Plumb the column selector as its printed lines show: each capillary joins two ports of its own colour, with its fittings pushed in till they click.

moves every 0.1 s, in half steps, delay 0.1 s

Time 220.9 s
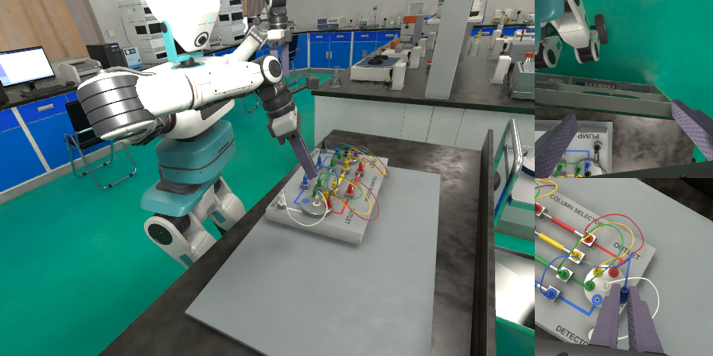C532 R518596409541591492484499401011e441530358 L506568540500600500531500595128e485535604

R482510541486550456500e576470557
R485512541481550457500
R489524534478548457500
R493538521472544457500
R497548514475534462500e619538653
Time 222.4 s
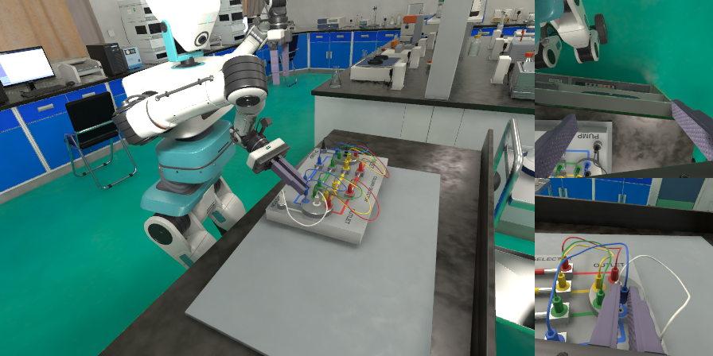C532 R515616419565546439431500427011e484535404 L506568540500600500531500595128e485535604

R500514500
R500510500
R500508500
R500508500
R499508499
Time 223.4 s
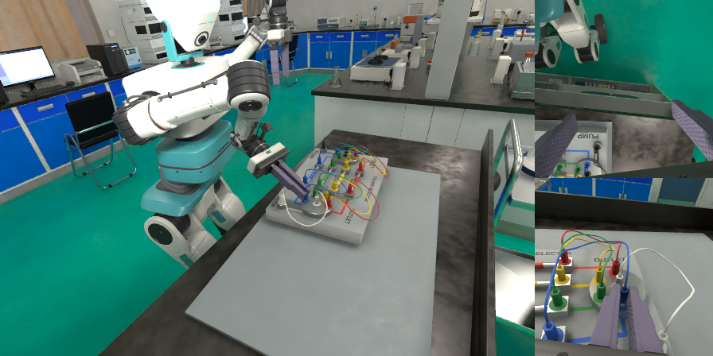C532 R515620419565546439432500427011e485538405 L506568541500600500531500595128e485535604

R499520499
R497524497503500506500
R497524497504500507500
hold
hold
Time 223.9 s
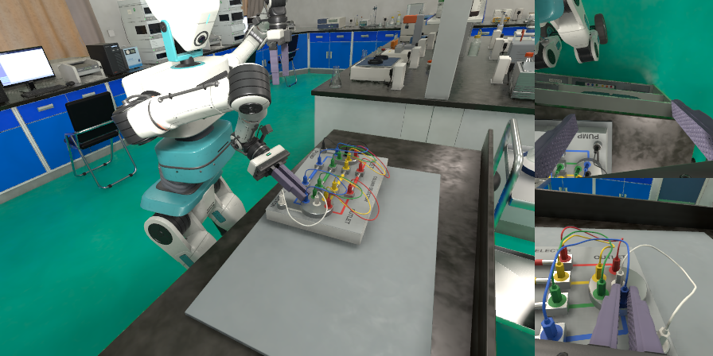C532 R515621419565546439432500427011e485540405 L506568541500600500531500595128e485535604

hold
R499512499503500506500
R499502499500500503510
R500500500
R500500500501500501500
hold
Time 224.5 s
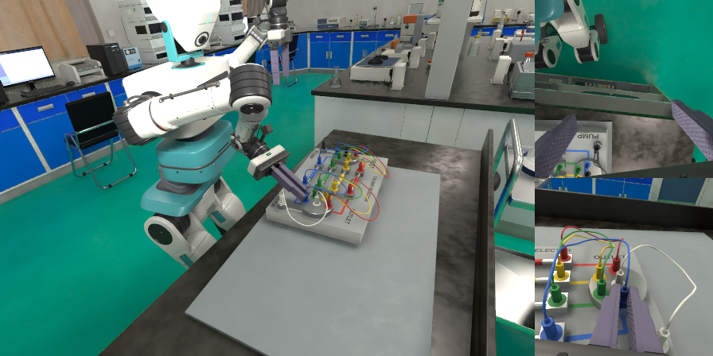C532 R515621419565546439432500427011e486540405 L507568540500600500531500595128e485535604

hold
R500500500
hold
hold
R487484510
R476462522
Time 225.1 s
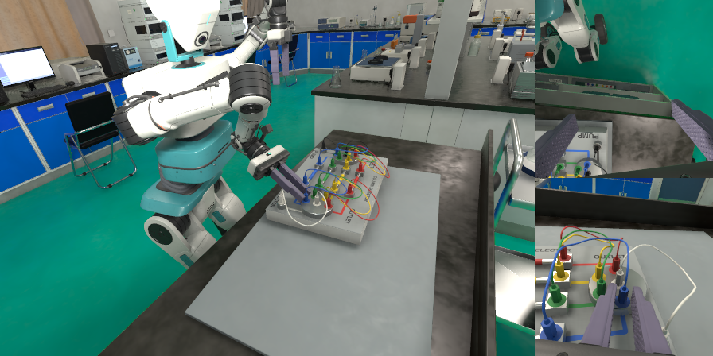C532 R515621419565547439432500427021e485540405 L507568540500600500531500595128e485535604

R472438526e489448523
R476420524500500500539e471404539
R482402519e444370541
R486388512e420364523
R489382509e405378506
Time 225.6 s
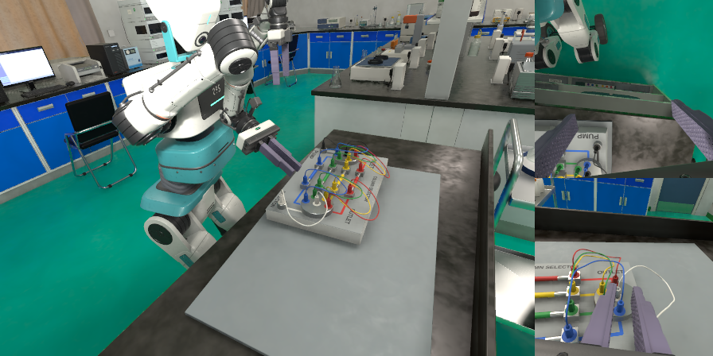C532 R509600425565547440432500427029e479520411 L507568541500600500531500595128e485535604

R489384509e408406486
R492394509e408424486
R493410507e422446486
R496446504
R500482500
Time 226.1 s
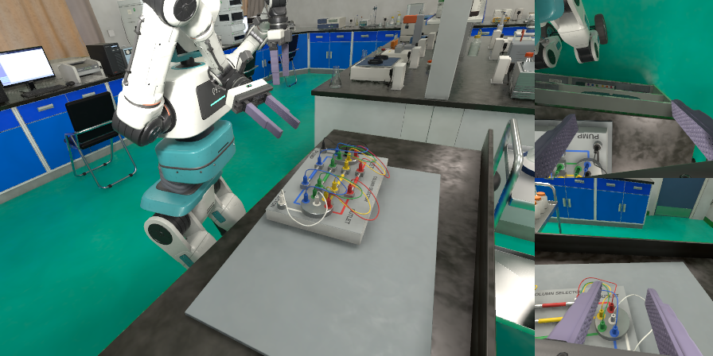C532 R506572427565547440432501427060e454496409 L506568541500600500531500595128e485535604

hold
hold
hold
hold
R500500500
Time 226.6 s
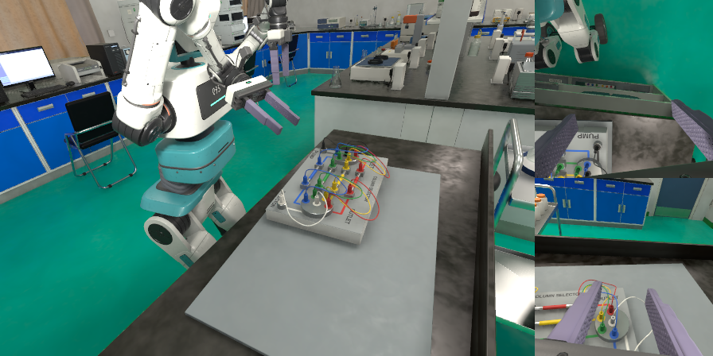C532 R506571427565547440432500427060e453495408 L506568540500600500531500595128e485535604

hold
hold
hold
hold
hold
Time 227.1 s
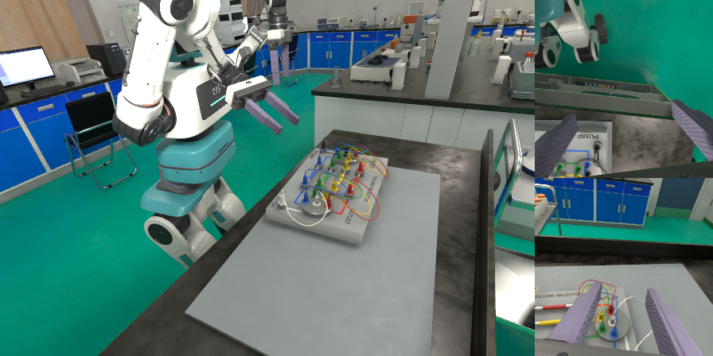C532 R506571427565547440432500427060e453495408 L507568540500600500531500595128e485535604

done
